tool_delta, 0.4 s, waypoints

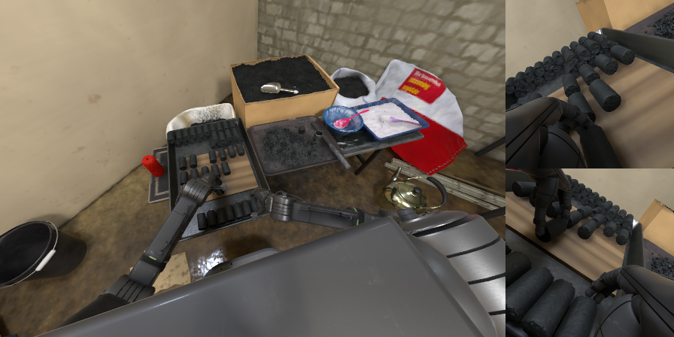R 12 646 253, -20 98 -7, -29 0 96, 66, tips 13 -1 104, 20 78 105, 6 78 105, -8 35 47, -18 35 43. L -148 641 331, 25 97 7, 30 0 -95, 59, tips 13 -4 105, 20 -76 106, 6 -76 105, -9 -34 53, -18 -33 49. Base. Camera 682, 0 84 55, 100 0 0

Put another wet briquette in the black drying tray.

R524541469500502498510t500496500i500506500m500505500r500499507l500498505 L455520456500499500485t500492500i500504500m500505500r500500497l501500498 B500500500
